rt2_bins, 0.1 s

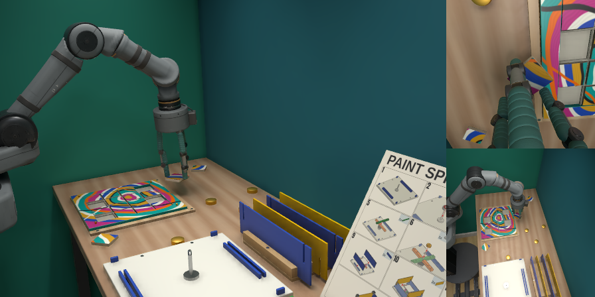R 620 105 72, 8 6 -99, -80 -59 -10, 57. Base. Camera 138 -1195 522, 42 87 -27, 89 -45 -5

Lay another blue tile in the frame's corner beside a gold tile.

0 115 140 125 127 128 100 146 128 128 128
